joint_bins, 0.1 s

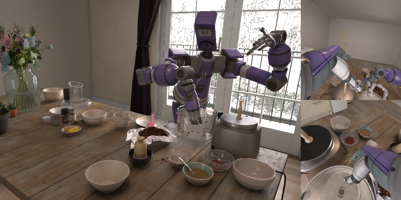R joints 107 54 -67 95 81 -81 64, 563 -203 153, -29 43 -85, 88 -23 -41, 54, tips 15 12 124, 21 81 125, 4 81 126, -12 82 122. L joints 102 32 -15 109 -99 78 -131, 510 60 474, 3 -80 -59, -87 27 -41, 96, tips 15 12 123, 21 -106 124, 4 -106 125, -13 -107 122. Torso joints 341. Camera 1590 -619 539, -95 16 -28, 16 99 3

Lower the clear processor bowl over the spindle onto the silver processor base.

126 128 128 128 127 130 128 123 128 129 128 128 127 128 128 127 128 128 127 128 128 128 128 128 128 128 128 255 128 128 128 128 128 128 128 128 128 128 128 128 128
